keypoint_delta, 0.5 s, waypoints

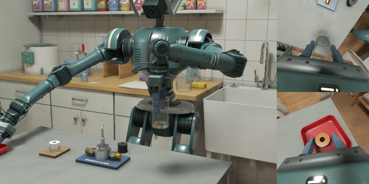R -605 502 1344, -46 66 -59, -79 0 61, 56. L 72 301 1203, 1 100 0, 34 0 94, 56. Base. Camera 528, 0 20 98, 100 0 0

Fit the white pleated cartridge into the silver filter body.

R500458504509502500505502495 L500500500497499491503499509 B500500500
